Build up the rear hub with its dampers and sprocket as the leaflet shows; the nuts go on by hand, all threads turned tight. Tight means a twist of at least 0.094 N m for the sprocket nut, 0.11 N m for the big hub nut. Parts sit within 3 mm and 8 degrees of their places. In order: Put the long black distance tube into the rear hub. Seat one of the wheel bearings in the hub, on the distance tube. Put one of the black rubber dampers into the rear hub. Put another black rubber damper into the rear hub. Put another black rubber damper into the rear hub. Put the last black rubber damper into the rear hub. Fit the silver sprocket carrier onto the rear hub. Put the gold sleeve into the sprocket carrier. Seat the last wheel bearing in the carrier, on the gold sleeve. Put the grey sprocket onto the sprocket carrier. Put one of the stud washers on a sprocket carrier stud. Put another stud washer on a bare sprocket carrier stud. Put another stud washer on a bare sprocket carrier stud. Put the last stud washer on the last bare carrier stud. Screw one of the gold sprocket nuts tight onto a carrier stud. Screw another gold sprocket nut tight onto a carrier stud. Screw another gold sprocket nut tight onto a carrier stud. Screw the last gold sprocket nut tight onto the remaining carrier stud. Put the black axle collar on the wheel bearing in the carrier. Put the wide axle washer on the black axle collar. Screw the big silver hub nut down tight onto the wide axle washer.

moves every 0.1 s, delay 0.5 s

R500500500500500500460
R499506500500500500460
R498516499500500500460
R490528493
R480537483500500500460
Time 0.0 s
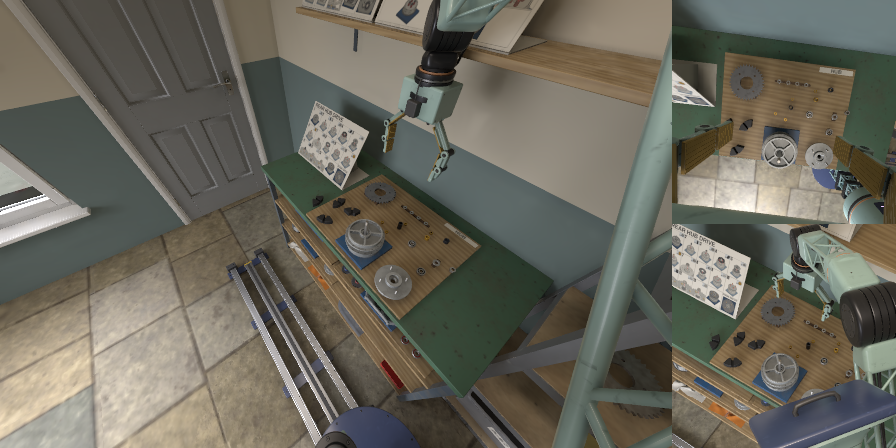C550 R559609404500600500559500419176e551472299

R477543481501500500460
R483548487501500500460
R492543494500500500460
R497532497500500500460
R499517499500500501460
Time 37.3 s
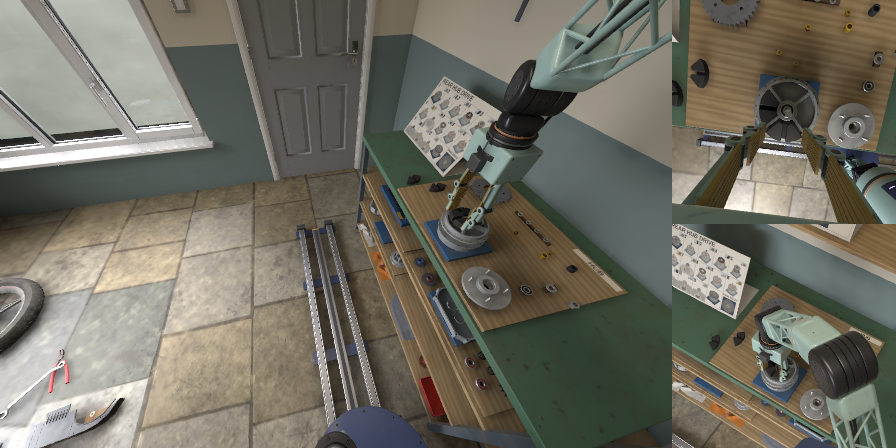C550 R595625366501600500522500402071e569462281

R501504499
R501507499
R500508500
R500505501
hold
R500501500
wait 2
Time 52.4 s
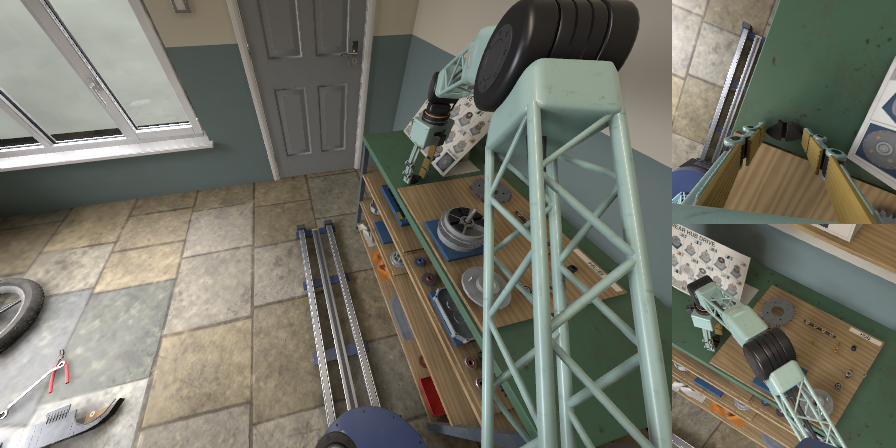C550 R587653447500600500589500546072e568524340

R503456487500501500500
R507459470500503500500
R511467453499504500500
R513474444499504501500
R514476441498504501500
R514477441497505501500
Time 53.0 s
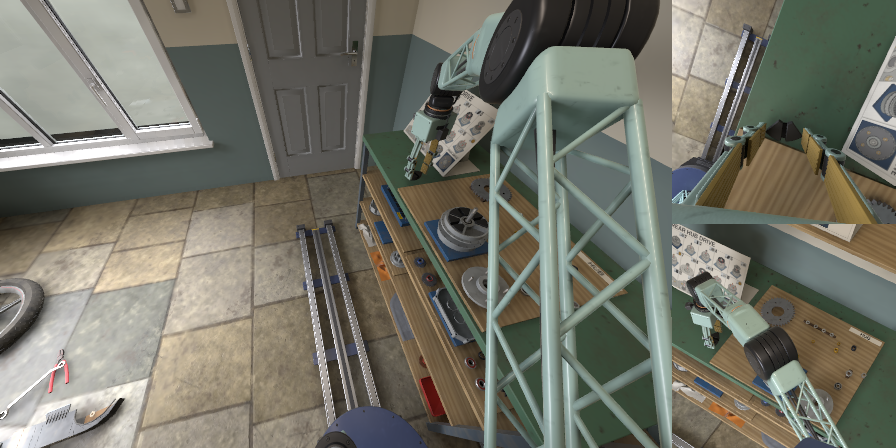C550 R587645446500600500589500546071e567519337

R514477441496505500500
R514477441496505500500
R514478442497505500500
R514478441497505501500
R514477441497505501500
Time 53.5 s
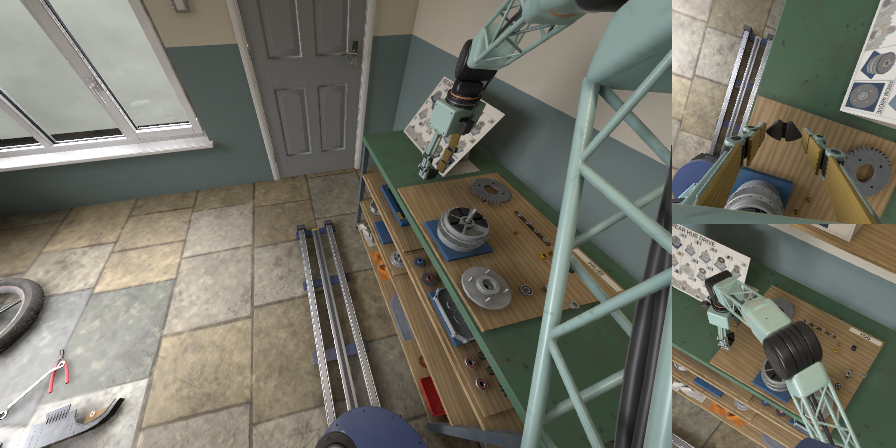C550 R593628423500600503592498540071e569491317

R514477442497505500500
R514480442496504500500
R514491443496504500500
R513506448497504500500
R508526468497503500500
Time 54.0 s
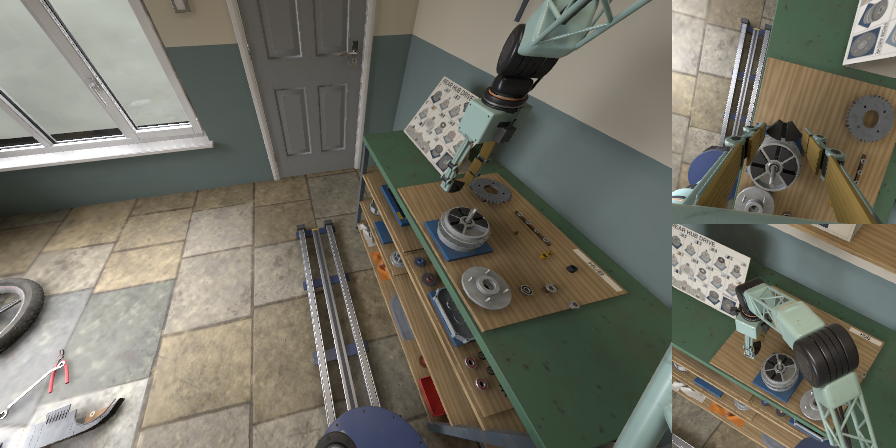C550 R600616391500600503595499531071e571470292

R504540487
R501541499
R500527500
R500511500
hold
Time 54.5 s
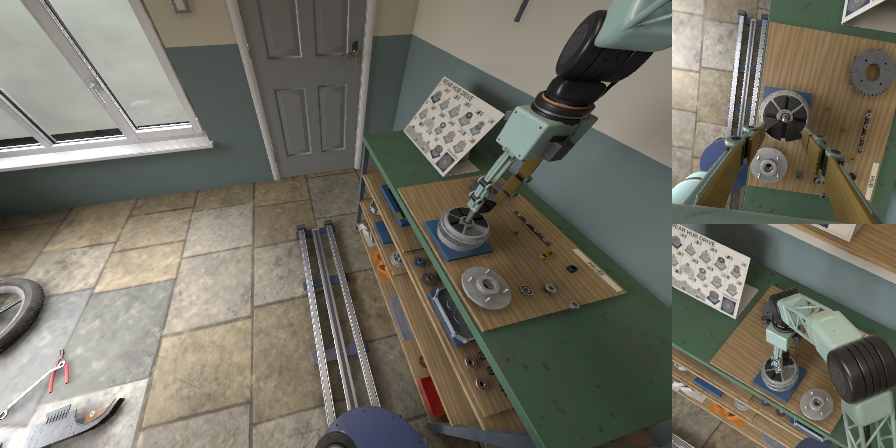C550 R608610361500600502597500523071e572457270

hold
hold
hold
hold
hold
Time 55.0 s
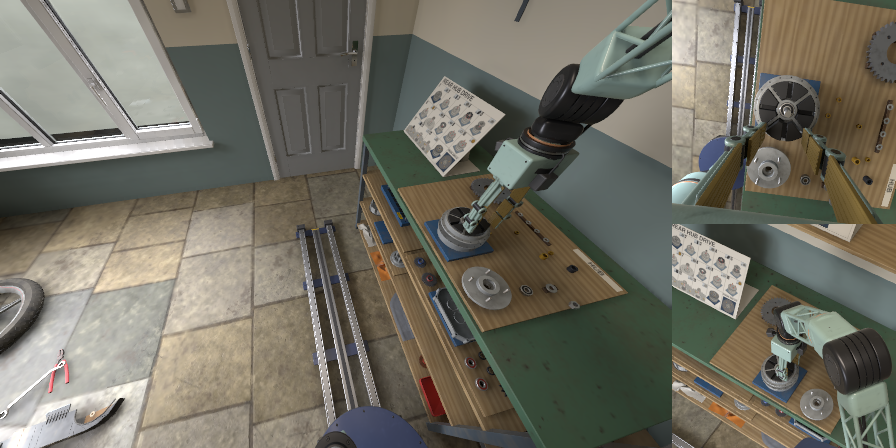C550 R608625358500600499597500522071e575461277

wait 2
R500504500
R500507499
R500508499
R500505500501501500500
hold
R500501500
hold
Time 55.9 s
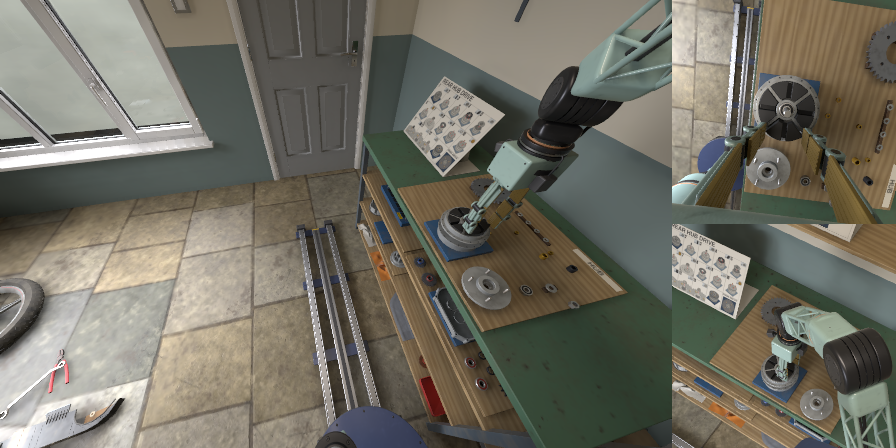C550 R608626358500600499597500522071e575461278

R500500500
hold
hold
R500503500
R500506500
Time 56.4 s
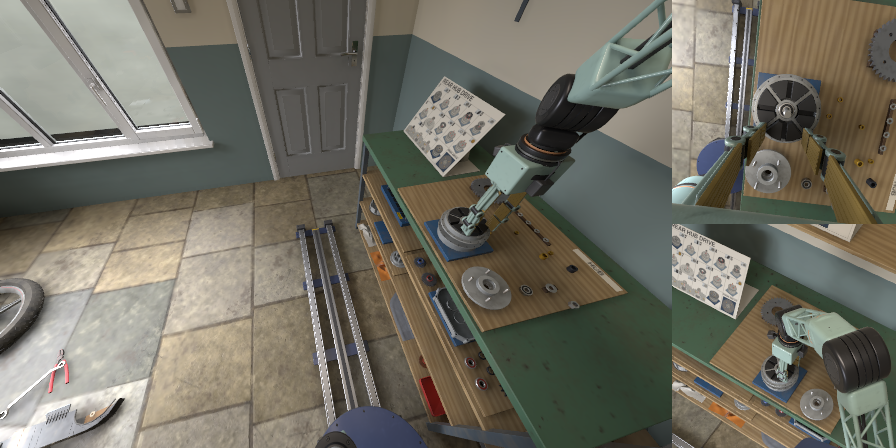C550 R608628358500600500598500521071e576462278

R500506500
hold
hold
R500500500500500500514
hold
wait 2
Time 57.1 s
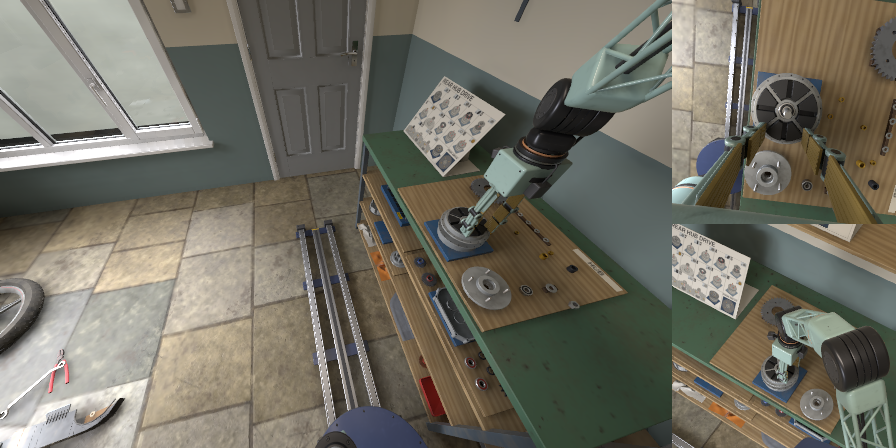C550 R608630358500600500598500521071e576463279

hold
hold
R500490499
R500483495500500500488
R501491478500499500500
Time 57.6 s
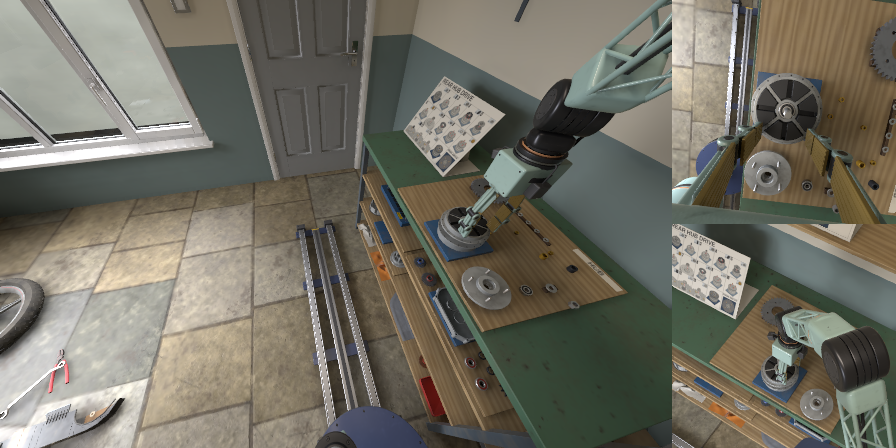C550 R608630358500600500598500521085e576463279

R502509460
R502519446500499500500
R502521442499498500500
R503521446
R502520453499499500500
R501517467
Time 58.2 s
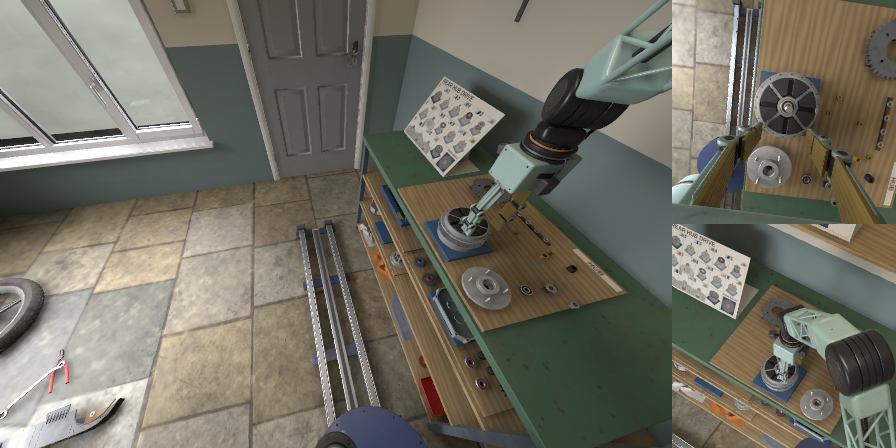C550 R609626354500600500598500522083e575460275

R501513481
R500508493
hold
hold
hold
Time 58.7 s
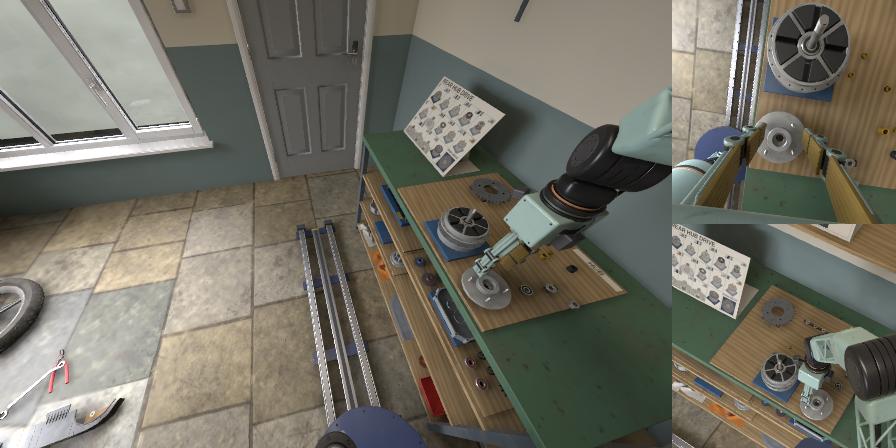C550 R610637326500600502597500524073e578456265

hold
hold
hold
R500506501
R500511501
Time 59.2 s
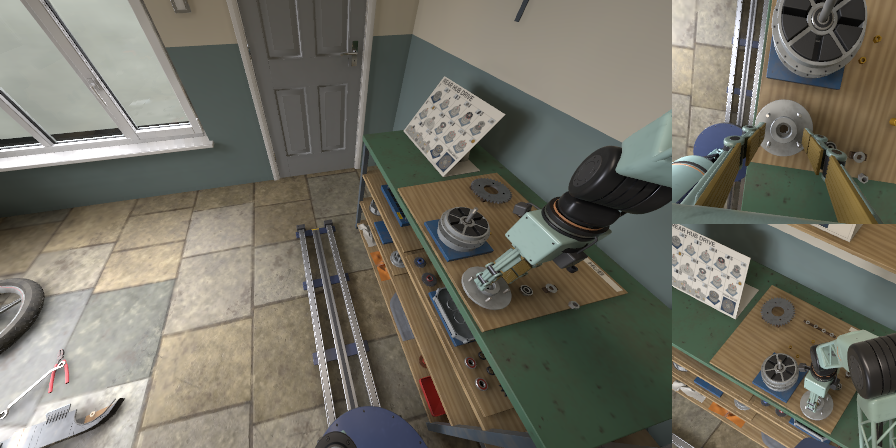C550 R610640321500600501597500524073e580456265

R500512501
R500509500500499500500
R500508500
R500508500500500500500
R499505499
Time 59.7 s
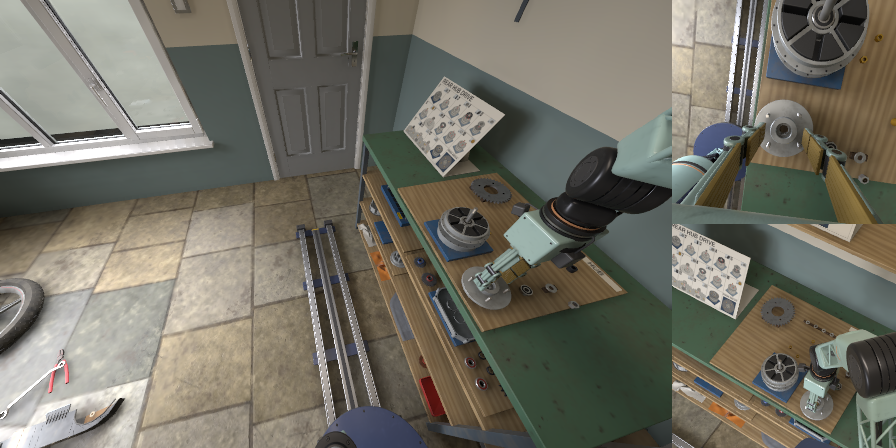C550 R610642321500600500597500524073e580457266

hold
R500500500
R500500500500500500472
R500500500
R500500500
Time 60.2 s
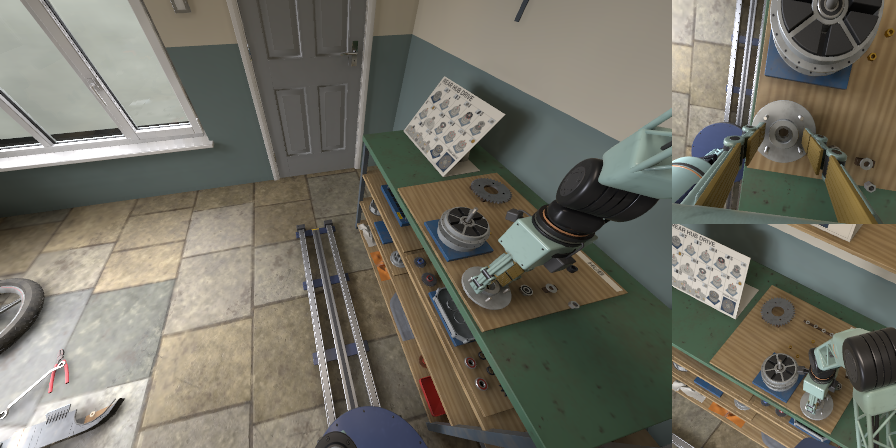C550 R610647321500600500597500525073e582459270

hold
hold
hold
hold
hold
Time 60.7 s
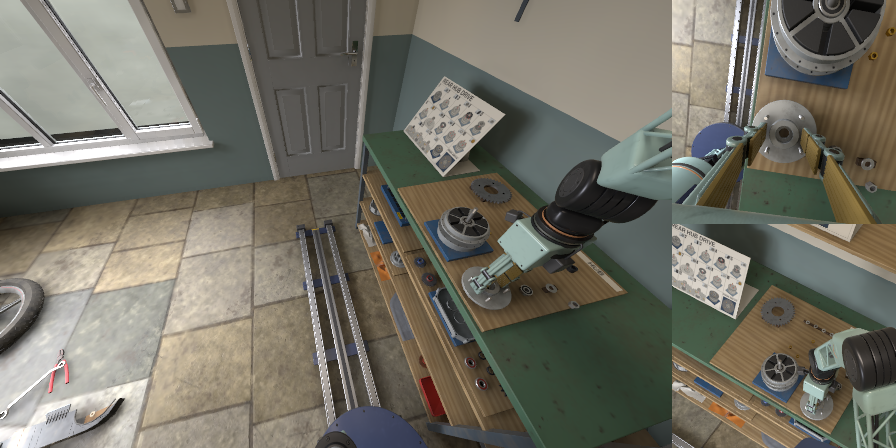C550 R610647321500600500597500525062e582460271

R500489500
R500476500
R500459501
R500446506
R499440517500502500500
R498442530500503500500
R497453545499504501500
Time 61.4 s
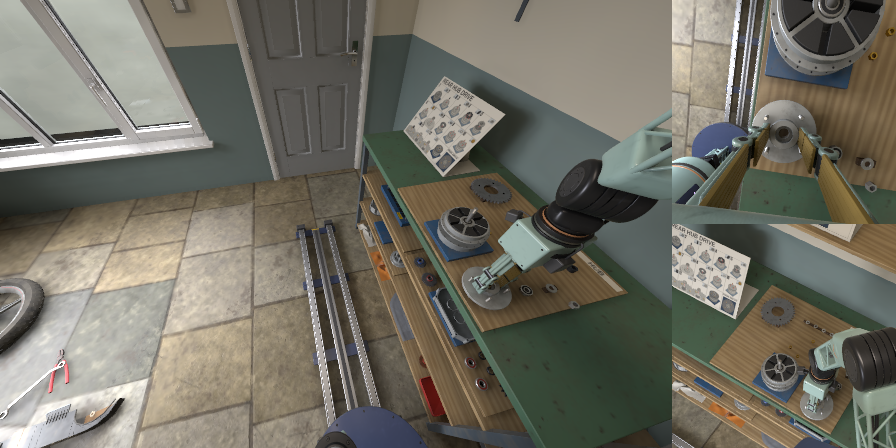C550 R610646321500600500597500525056e581459269

R495463556500505501500
R495471563501506500500
R495474563502507500500
R495486561502506500500
R496502556503505500500
